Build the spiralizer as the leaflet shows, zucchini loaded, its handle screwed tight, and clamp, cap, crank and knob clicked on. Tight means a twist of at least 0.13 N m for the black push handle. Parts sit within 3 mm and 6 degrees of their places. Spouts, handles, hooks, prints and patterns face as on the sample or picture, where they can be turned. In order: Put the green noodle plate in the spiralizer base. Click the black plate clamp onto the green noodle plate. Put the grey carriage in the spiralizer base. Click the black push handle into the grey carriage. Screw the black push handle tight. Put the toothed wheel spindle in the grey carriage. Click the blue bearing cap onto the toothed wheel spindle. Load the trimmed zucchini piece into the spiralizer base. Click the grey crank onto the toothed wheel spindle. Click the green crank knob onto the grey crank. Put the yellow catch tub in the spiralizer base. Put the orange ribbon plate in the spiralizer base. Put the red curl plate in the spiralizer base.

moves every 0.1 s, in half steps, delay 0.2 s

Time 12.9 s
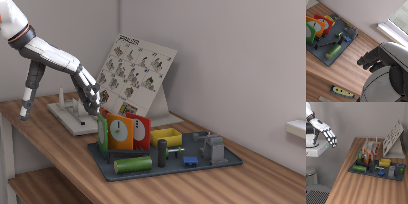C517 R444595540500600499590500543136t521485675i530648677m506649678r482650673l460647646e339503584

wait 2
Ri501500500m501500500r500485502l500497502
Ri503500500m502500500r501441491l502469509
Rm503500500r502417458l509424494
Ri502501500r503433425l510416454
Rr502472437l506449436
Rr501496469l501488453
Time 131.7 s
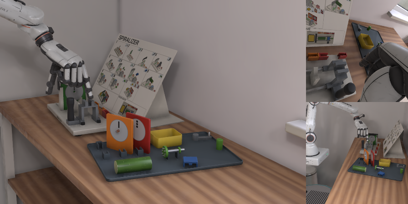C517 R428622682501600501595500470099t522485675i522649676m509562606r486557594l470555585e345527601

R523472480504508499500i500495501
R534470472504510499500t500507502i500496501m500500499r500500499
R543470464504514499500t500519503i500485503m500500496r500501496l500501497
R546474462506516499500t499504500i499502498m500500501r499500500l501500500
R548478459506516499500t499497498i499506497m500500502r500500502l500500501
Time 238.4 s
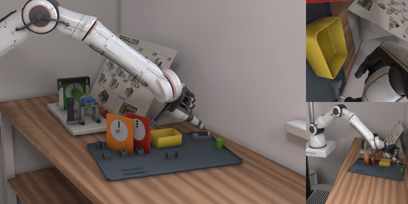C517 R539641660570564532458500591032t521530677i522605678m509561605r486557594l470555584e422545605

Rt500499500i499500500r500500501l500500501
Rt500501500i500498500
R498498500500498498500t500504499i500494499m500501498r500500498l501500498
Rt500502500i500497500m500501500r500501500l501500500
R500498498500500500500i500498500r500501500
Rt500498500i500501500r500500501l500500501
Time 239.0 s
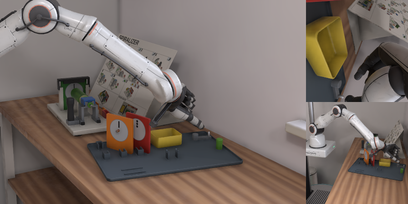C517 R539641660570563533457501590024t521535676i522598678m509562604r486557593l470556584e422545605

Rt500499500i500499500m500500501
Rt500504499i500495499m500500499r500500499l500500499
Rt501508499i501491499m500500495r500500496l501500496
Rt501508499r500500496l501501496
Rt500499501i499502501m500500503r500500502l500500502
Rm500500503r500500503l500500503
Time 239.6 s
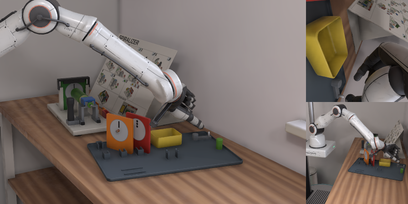C517 R539641660570564532458501591019t522538676i522594677m509562603r486557592l470556583e423545604

Rt499499501i499500500m500500504r500500503
Rt500501500
Rt500501500i500499500
Rt500501500i499500500
Rt500505499i500496499m500500498r500500498l501500499
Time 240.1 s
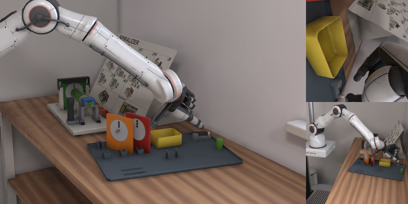C517 R539641660570564532458501591018t522539676i522594678m509561605r486557594l470556584e423545604

Rt501509498i501492498m500499495r500500496l501500496
Rt500501500i500499500m500500501r500500501l500500501
Rt500499500i500501500m500501502r500500501l500500501
Rt499495501i499504501m500501503r500500502l500500502
Rt500499500i500501500
Rt500504500i500496500m500500498r500500498l501500499
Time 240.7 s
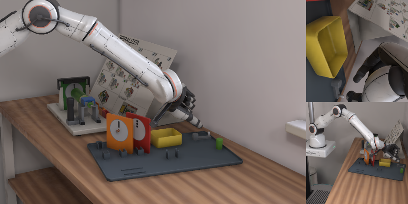C517 R539641660570564532458501591013t522542676i522592677m509562605r486557593l470556584e423545604

Rt501508499i501492499m500499495r500500496l501501496
Rt500506499r500500496
R498504500t499495501i499504501m499500503r500500503l500499502
R496522501m499500503r500500503l500500502
R496540501m500500503r500500503l500500503
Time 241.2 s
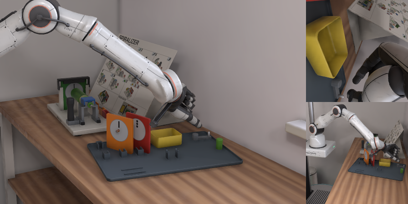C517 R539641660570564532458501591004t522548675i523586677m509561600r486557590l470557581e423545604

R498546498m500501502l500500501
R498538498t500502500i499499500
R498522498t500506499i500495499m500501499r500501499l500500499
R498508500t500501500i500498500m500501500r500501500l501500501
R498500500m500500501r500500501
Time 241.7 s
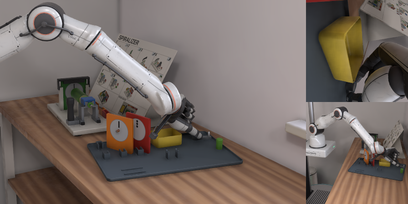C517 R539652660570564533458500591013t521542676i521591678m509562605r486557594l469556584e425550605

hold
Rt500502500i500497500
Rt501504499i501495499m500500499r500500499l500500499
Rt501500500i500499500m499500500l500499500
Rt500502500i500497500
Rt500510498i501489497m500500497r499501497l500500498
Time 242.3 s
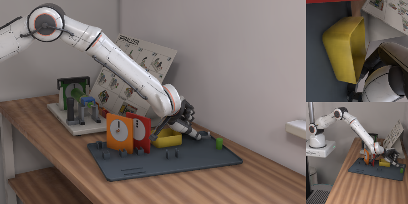C517 R539652660570564532458500591007t521546676i522587678m509562605r486557594l470556585e426550605

Rt502520494i503480493m501499495r500500496l501500496
Rt503523492i504478491r500500496l501501496
Ri504479492m500500495r500500496l501501496
Rt502522493m500500495r500500496l501501496
Ri503478492m500500496r500501496
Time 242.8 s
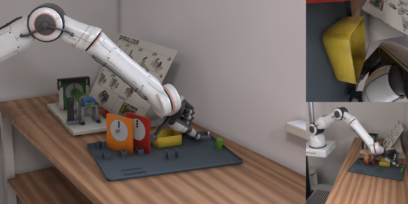C517 R539652660570564532458500591003t521548676i523583677m509561601r486557590l470555581e426550605

Rm500500496r500501496l500501497
Rt503522493m500500496r499501496l500501497
Rm500500496r499501496l500501497
Rm500501496l500501497
hold
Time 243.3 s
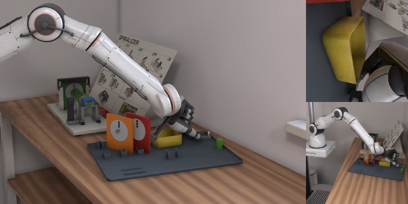C517 R539652660570564532458500591003t521548676i523583677m509562594r486558583l470557576e426550605

Rm500502498r500502498l500501498
hold
R498492500
R498470500
R498448500
R498436498
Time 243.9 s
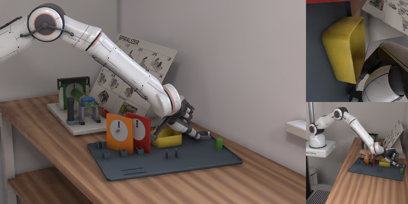C517 R539651660570564532458500591004t521548676i523584677m510564590r486560579l469559572e425549605

R498432498497498496500
R494424499496490487500
R488424500494484477500
R486438500491482473500
R484454501489482471500
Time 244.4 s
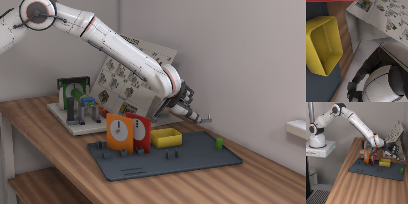C517 R538632660573559534453506588004t521548676i523584677m510564590r486560579l469559572e418539604

R484462501491482469500
R484466501491482469500
R484468501491480469500
R484470503491480471500
R484472501489482471500
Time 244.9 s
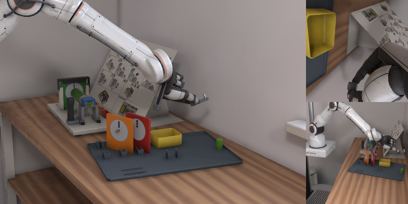C517 R535621660580542542445527579004t521548676i523584677m510564590r486560579l469559572e412532604

R482474501489484471500
R480476503491482469500
R482478503491482469500
R482478501489482469500
R480478501489482469500
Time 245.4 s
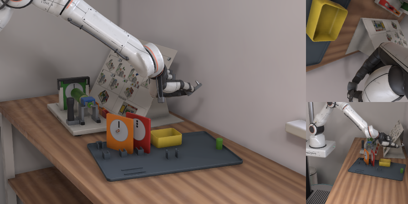C517 R530612662581521554444553563004t521548676i523584677m510564590r486560579l469559572e406526603

R480480501489482471500
R480480503491484469500
R478482504491484469500
R476482504489482469500
R478482504489482469500
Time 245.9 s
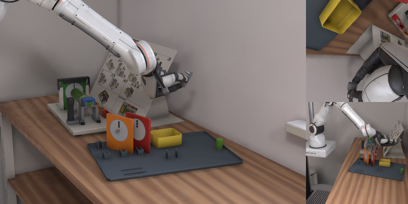C517 R525606664575504566454575548004t521548676i523584677m510564590r486560579l469559572e401522603

R478484504489484469500
R476484502489484469500t504522492i504479492m500500499r499501500
R474486502489484471500
R474486504491484469500
R474486504489484469500
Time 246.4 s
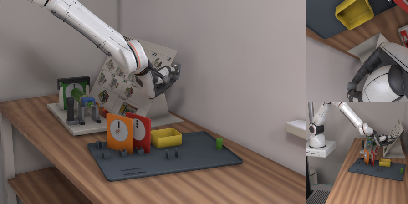C517 R518601665562492578472591532004t522548676i523584678m510564589r486560579l469559572e396519603

R474488504489484469500
R472486505489482469500
R472490503489484469500
R472490503488484467500
R470492503489484469500
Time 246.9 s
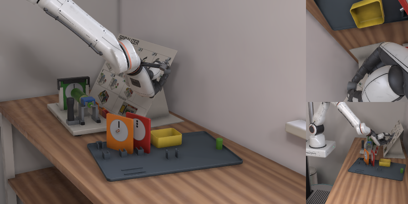C517 R511598667547486587493598519004t522549675i524584678m510564589r485561579l469559572e393517602

R470492503489484469500
R470494503489484469500
R470494503489484469500
R470496503487484470500
R468496503486484468500
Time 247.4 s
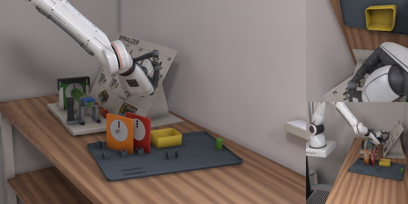C517 R502597669527486595523597508004t522549675i524584678m510564589r485561579l469559572e388514602

R468498503488484467500
R468500503489484469500
R468502503487484470500
R468502503487484470500
R468504501487484470500
